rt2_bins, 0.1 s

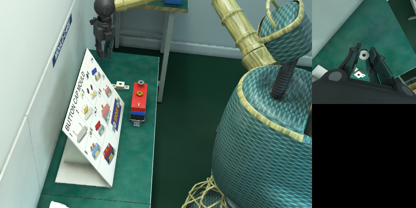R 799 -157 93, 1 -1 -100, -58 -81 0, 23. Camera 86 1070 1099, 25 -70 -67, -90 -42 10

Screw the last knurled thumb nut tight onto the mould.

0 113 139 132 128 128 156 221
